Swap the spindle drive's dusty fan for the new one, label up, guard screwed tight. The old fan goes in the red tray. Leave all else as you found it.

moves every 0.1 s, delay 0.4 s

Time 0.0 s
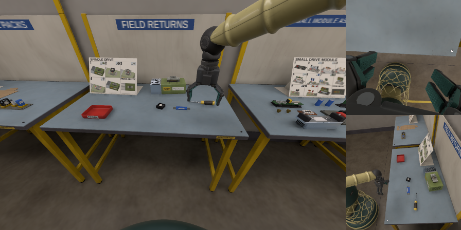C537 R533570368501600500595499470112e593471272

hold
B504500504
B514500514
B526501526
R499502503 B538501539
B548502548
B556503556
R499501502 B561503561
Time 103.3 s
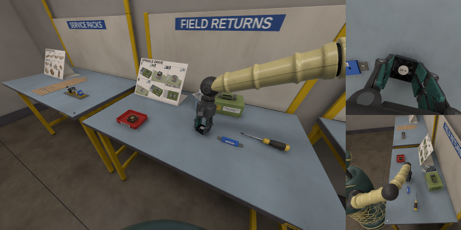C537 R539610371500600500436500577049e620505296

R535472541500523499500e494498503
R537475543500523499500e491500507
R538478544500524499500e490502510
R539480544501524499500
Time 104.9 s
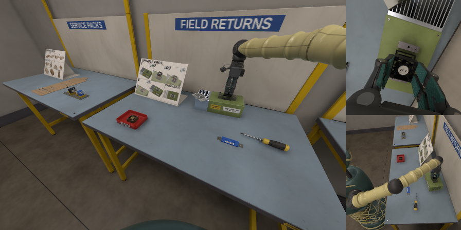C537 R589583428500600500537500593049e610512310

R500514499
R500511500
R499510500
R499510500
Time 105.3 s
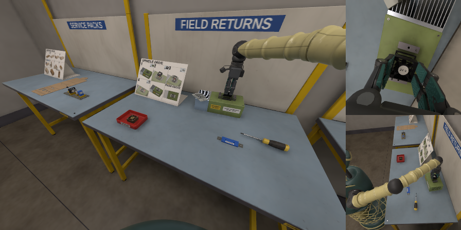C537 R589585428500600500536500593049e610513310

R500507500
R500502500
hold
hold
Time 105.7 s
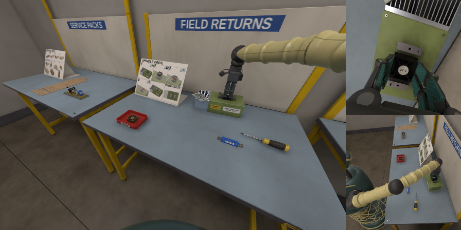C537 R589590428500600500536500593049e611514311

R499499500500500500516
hold
hold
R500500500
R500498500500500500504
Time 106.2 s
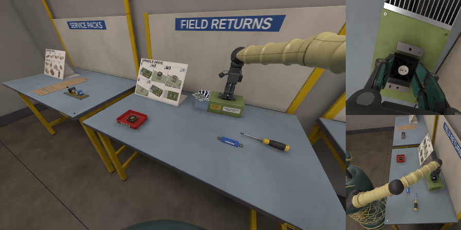C537 R589591428500600500536500593049e611515311

R500490500
R498479500500501500500
R489473500500505500500e491492499
R477472501500511500500e484490501
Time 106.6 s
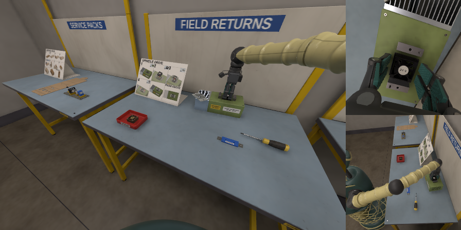C537 R589591428500600500536500593065e611514311

R463479504500519500500e474487505
R450486505500525500500e466487508
R443496505499528499500e462490510
R444501505500528500500
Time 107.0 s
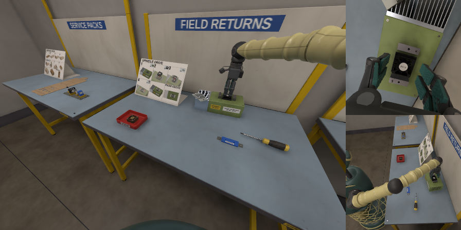C537 R587583428500600500539500592070e609512310

R447504505500527500500
R453506504500524500500
R464506503500518500500
R477504502500512501500
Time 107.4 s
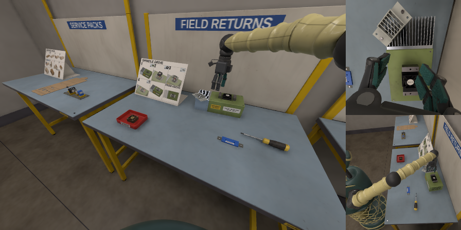C537 R567577430500600500569500573069e595507313

R490502500
R497501500500501500500
hold
hold
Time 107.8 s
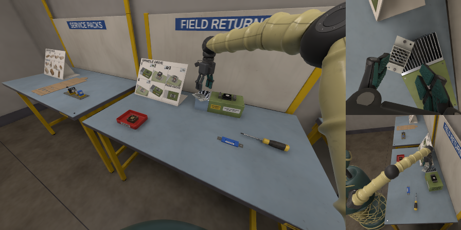C537 R547580431501600500590499544069e580505317

R500511500
R499522500
R499526501e505509504
R499522500
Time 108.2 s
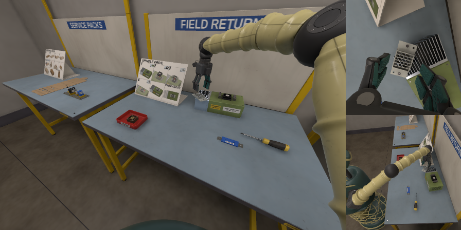C537 R544580432500600500592500540070e578505318

R500518500
R499514500
R499509500
hold
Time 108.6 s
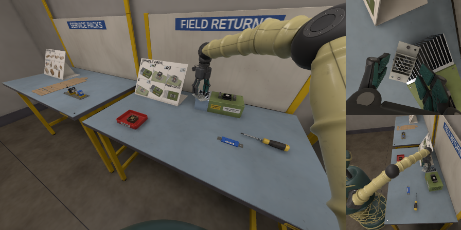C537 R544588432500600500592500540070e579507319

hold
R500499500500500500471
hold
hold
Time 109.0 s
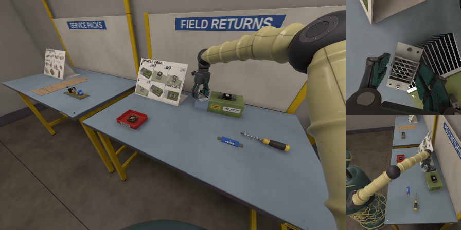C537 R544594432500600500592500540070e579509320

hold
hold
hold
R501487499
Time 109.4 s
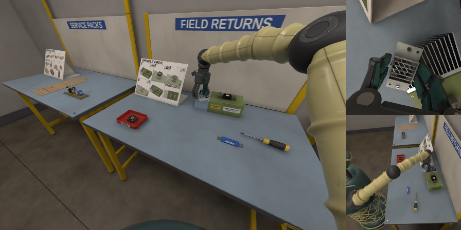C537 R544594432500600500592500540054e579509320

R505474499500497500500
R520466498501489500500
R536466498500480500500
R550473498500472501500e536503490
R558484497500467500500e542508491
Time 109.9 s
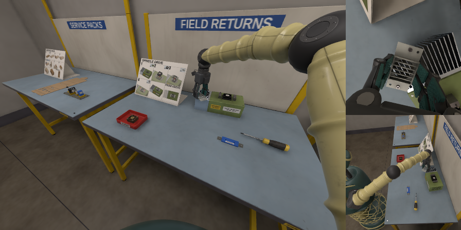C537 R544592432500600500592500540054e579509320

R559495497500466500500
R554501497500469500500
R539508498500477499500
R523511499500486499500
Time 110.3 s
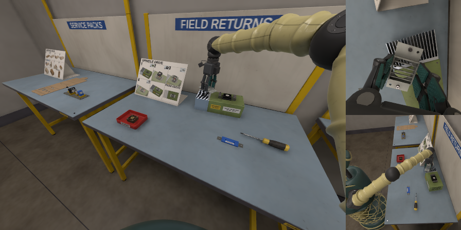C537 R558578431500600500577500564054e589506315

R509508499500494499500
hold
hold
R500499500500500500500
